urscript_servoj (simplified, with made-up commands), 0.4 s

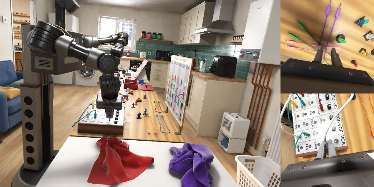R joints 100 57 -119 81 -60 40 18, 514 -409 887, -9 53 -84, 98 17 1, 9. L joints 108 37 -126 138 -63 -7 23, 369 264 878, 0 0 -100, 31 -95 0, 26. Torso joints 704. Base. Camera 716 -1257 1215, -8 97 -23, 99 10 10
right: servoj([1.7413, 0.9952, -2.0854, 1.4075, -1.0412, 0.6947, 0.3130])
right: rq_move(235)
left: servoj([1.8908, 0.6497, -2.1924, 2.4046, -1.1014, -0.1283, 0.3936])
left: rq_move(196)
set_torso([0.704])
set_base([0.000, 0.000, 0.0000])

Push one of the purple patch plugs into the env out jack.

right: servoj([1.7219, 0.9915, -2.0843, 1.3986, -1.0273, 0.6909, 0.3093])
right: rq_move(254)
